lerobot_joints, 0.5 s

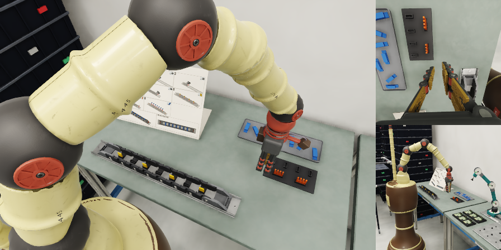R joints 33 21 36 85 1 39 -125, 517 -307 107, -1 2 -100, -100 -2 1, 22. Torso joints 313. Base. Camera 37 -313 824, 56 35 -75, 45 -89 -8
{"j1.pos": 32.7, "j2.pos": 21.0, "j3.pos": 36.3, "j4.pos": 85.0, "j5.pos": 1.1, "j6.pos": 38.7, "j7.pos": -124.7, "grip.pos": 17, "t1.pos": 312.9, "forward.pos": 0.0, "left.pos": 0.0, "turn_left.pos": 0.0}

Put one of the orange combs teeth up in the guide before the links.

{"j1.pos": 34.6, "j2.pos": 31.0, "j3.pos": 33.1, "j4.pos": 74.4, "j5.pos": 0.5, "j6.pos": 41.6, "j7.pos": -126.2, "grip.pos": 17, "t1.pos": 312.9, "forward.pos": 0.0, "left.pos": 0.0, "turn_left.pos": 0.0}
